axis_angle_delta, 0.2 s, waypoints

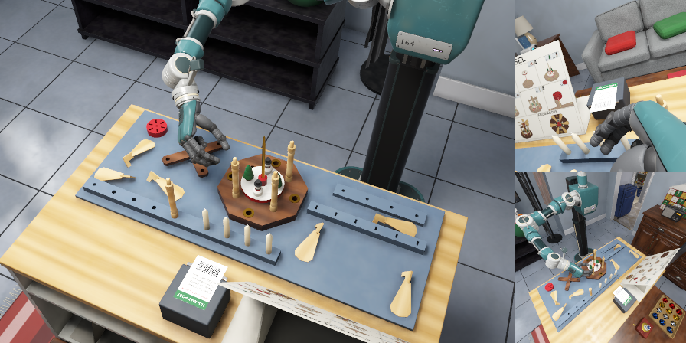R 551 -343 994, 7 85 -53, 99 -13 -7, 32, tips 15 24 125, 24 71 126, 6 70 125, -10 40 66, -21 39 59. Base. Camera 1282 65 1948, -58 -25 -78, -40 92 1

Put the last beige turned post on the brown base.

position: 2.8 -2.3 0.7; rotation: -0.98 0.14 -0.16 15.4; thumb: -0.1 0.0 0.0; index: 0.0 0.0 0.0; middle: 0.0 -0.1 0.0; ring: 0.0 0.0 0.0; little: 0.0 0.0 0.0
base: 0.0 0.0 0.0
